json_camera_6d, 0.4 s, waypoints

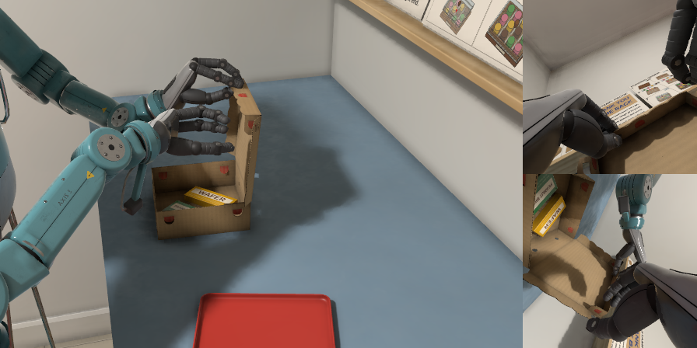R -62 -65 1077, 96 3 28, -21 -57 79, 36, tips 23 20 125, 21 71 125, 4 72 125. L -46 -160 1206, 99 11 -2, -9 90 43, 0, tips 15 -40 123, 21 -50 125, 4 -51 125. Base. Camera 1475, 0 -87 -48
{"right": {"position": [-0.062, -0.065, 1.077], "rotation": [-0.182, 0.819, 0.545, -0.211, -0.574, 0.792], "gripper": 0.036, "thumb": [0.023, 0.020, 0.125], "index": [0.021, 0.071, 0.125], "middle": [0.004, 0.072, 0.125]}, "left": {"position": [-0.046, -0.160, 1.206], "rotation": [-0.061, 0.424, -0.903, -0.091, 0.899, 0.429], "gripper": 0.000, "thumb": [0.015, -0.040, 0.123], "index": [0.021, -0.050, 0.125], "middle": [0.004, -0.051, 0.125]}, "base": [0.000, 0.000, 0.000]}

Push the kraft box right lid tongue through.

{"right": {"position": [-0.062, -0.065, 1.077], "rotation": [-0.183, 0.819, 0.545, -0.211, -0.574, 0.792], "gripper": 0.036, "thumb": [0.023, 0.020, 0.125], "index": [0.021, 0.071, 0.125], "middle": [0.004, 0.072, 0.125]}, "left": {"position": [-0.045, -0.160, 1.207], "rotation": [-0.060, 0.425, -0.903, -0.099, 0.898, 0.429], "gripper": 0.000, "thumb": [0.019, -0.066, 0.111], "index": [0.018, -0.026, 0.113], "middle": [0.005, -0.041, 0.120]}, "base": [0.000, 0.000, 0.000]}
